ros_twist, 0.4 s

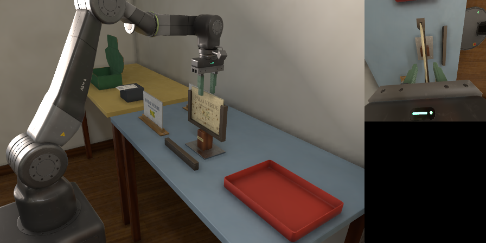R 647 4 241, -1 0 -100, -99 11 1, 41. Base. Camera -14 -720 548, 55 73 -40, 80 -60 0

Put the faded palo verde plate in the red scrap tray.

twist: {linear: {x: 0.000, y: 0.000, z: -0.024}, angular: {x: 0.00, y: 0.00, z: 0.00}}
gripper: {position: 0.041}
cmd_vel: {linear: {x: 0.000, y: 0.000}, angular: {z: 0.000}}
